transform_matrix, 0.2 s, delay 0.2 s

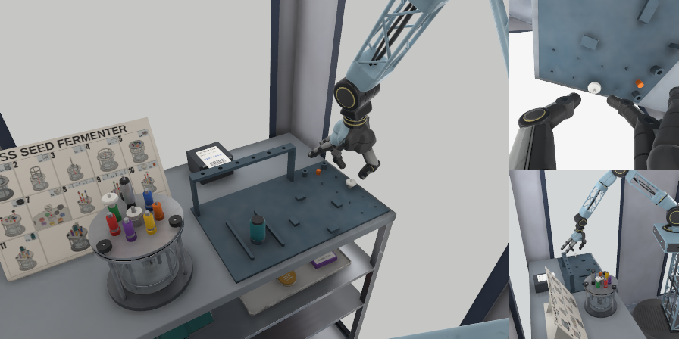R 790 -129 95, 17 -18 -97, 80 60 3, 46, tips 0 -36 176, 30 124 157, 0 33 178, -30 125 157. Camera 2 285 690, 81 -12 -58, -16 -99 -1
matrix: -0.576 0.799 0.172 0.790 0.779 0.600 -0.183 -0.129 -0.249 0.029 -0.968 0.095; gripper: 0.046; thumb: 0.000 -0.036 0.176; index: 0.030 0.124 0.157; middle: 0.000 0.033 0.178; ring: -0.030 0.125 0.157

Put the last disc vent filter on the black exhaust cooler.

matrix: -0.576 0.798 0.177 0.793 0.777 0.602 -0.185 -0.133 -0.254 0.031 -0.967 0.075
